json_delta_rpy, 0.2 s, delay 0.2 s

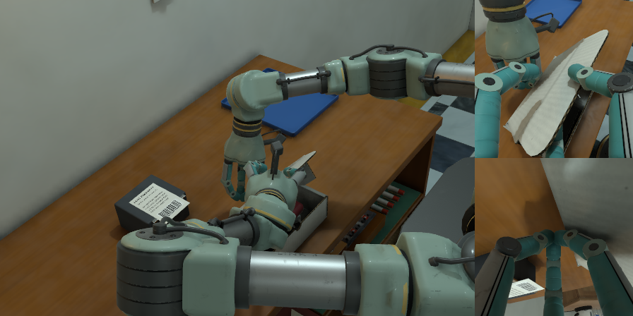R 609 4 79, -2 28 -96, -65 73 23, 0, tips 0 -7 146, 5 4 147, -8 4 147. L 496 24 198, 51 -75 -43, -68 -65 33, 40, tips 0 27 147, 23 -14 146, -27 -12 147. Base. Camera -29 674 963, 53 -55 -65, -77 -63 -9

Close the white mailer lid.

{"right": {"middle": {"middle_x": -1.4, "middle_y": 0.3, "middle_z": 0.2}}, "left": {"position": {"x": -3.1, "y": -0.1, "z": -3.9}, "rotation": {"roll": 0.0, "pitch": -7.8, "yaw": 0.0}, "grip": 0.27, "middle": {"middle_x": 1.2, "middle_y": 0.2, "middle_z": -0.1}}}
